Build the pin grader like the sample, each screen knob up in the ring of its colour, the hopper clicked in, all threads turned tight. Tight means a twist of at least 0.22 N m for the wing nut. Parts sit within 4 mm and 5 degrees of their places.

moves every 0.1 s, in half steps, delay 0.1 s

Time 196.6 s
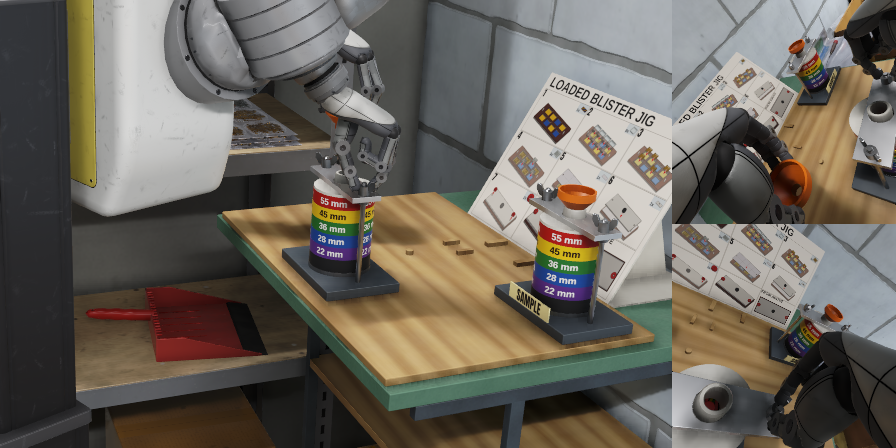C520 R522619633500600499600500494003t516536633i519562633m507548568r489546560e547512597 L513606689500600500404500528046t514480634i526418636m508417635r489425631e406581690

R500500500502542500500t502524491i501483493 Lt504459486
R500500500502522500500t503527489i502480491 Lt504459486
R500500500500508500500t503528488i502479490 Lt504459486
Rt504530488i502477490 Lt504459486
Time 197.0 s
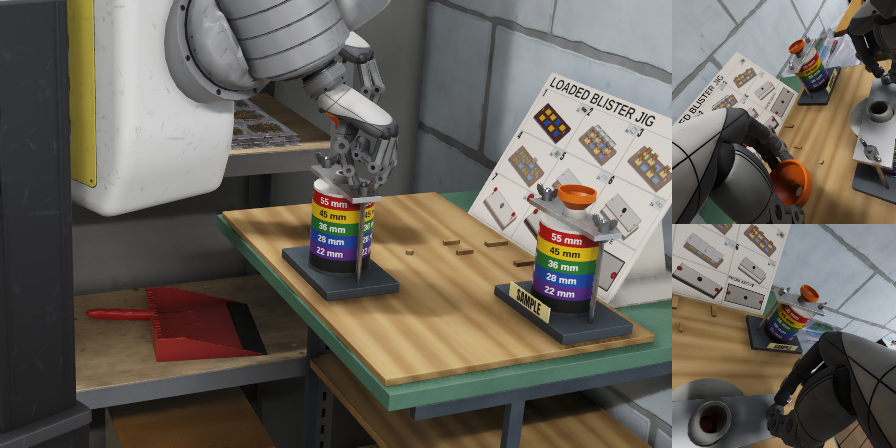C520 R522619633500600500597500476002t516537633i522562634m507549567r489547560e546514598 L513606689500600500404500528046t514480634i526418636m508417635r489425631e406581690

Rt504530488i500476489 Lt504459486
Rt505534484i501471485 Lt504459486
Rt505531486i502473487 Lt504459486
Rt505529488i502476489 Lt504459486
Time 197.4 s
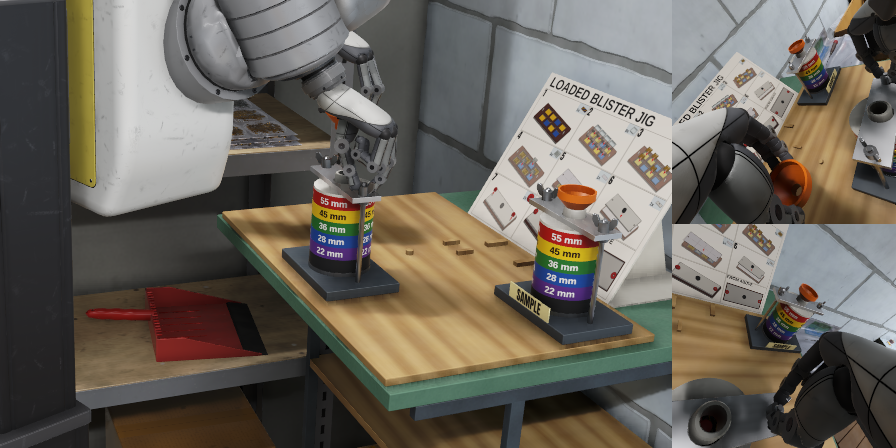C520 R522619633500600500597500476002t516537633i520562634m507549567r489547560e546514598 L513606689500600500404500528046t514480634i526418636m508417635r489425631e406581690

Rt504524491i501481492 Lt505459486
Rt504519494i501486495 Lt505459486
Rt503514496i501492497 Lt505459486
Rt503510498i500495499 Lt505459486
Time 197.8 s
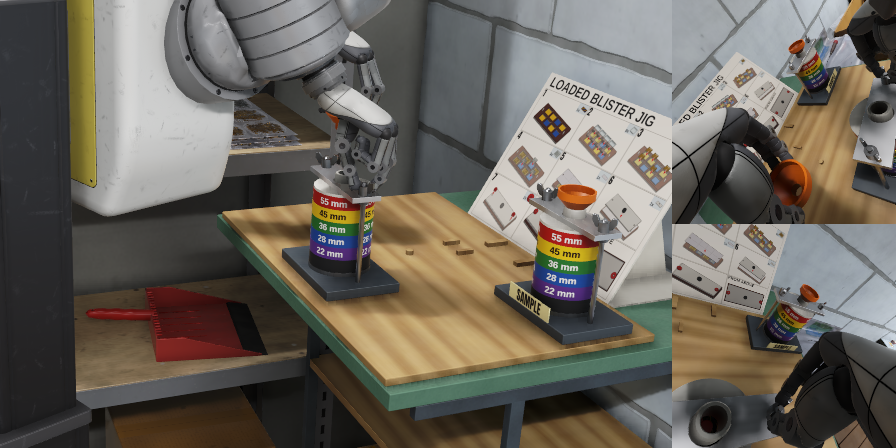C520 R522619634500600500597500476003t516536634i518563634m507549567r489547560e546514598 L513606689500600500404500528046t514480634i526418636m508417636r489425631e406581690

Rt503507498i499498499 Lt505459486
Rt503507499i499498500m500500501r500499501 Lt505459486
R502500500500510500500t503505499i499499500m500500502r500499502 Lt505459486
R502500498500524500500t503506499i499498500m500499503r500499503 Lt505459486
R500502498500534500500t500505498r500499502 Lt505459486
